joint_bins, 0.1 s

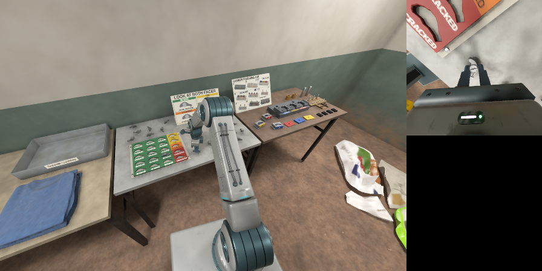R joints 2 53 7 86 -8 41 118, 643 18 24, 0 0 -100, 94 -35 0, 19. Torso joints 539. Base. Camera 4 130 756, 71 -18 -68, -24 -97 0

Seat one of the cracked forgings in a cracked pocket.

128 125 129 128 127 131 124 0 128 128 128 128
